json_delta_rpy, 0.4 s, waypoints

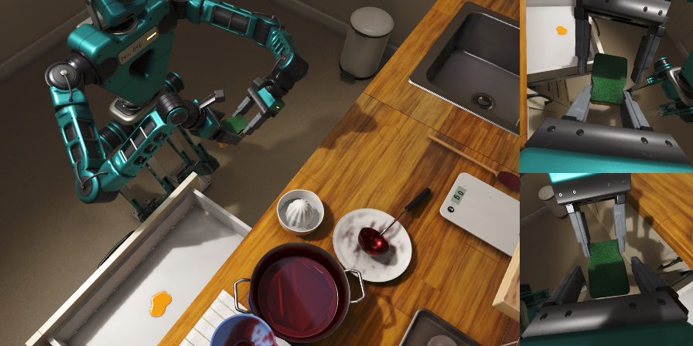R 455 -39 1007, 26 60 -75, 92 -39 1, 86. L 476 6 999, -30 -66 -69, -91 41 0, 52. Camera 919 -557 1910, -29 43 -85, 81 59 2

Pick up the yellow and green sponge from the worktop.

{"right": {"position": {"x": 2.4, "y": 4.4, "z": -7.0}, "rotation": {"roll": 0.1, "pitch": -0.1, "yaw": 0.0}}, "left": {"position": {"x": 0.0, "y": 0.1, "z": 0.1}, "grip": 0.54}}
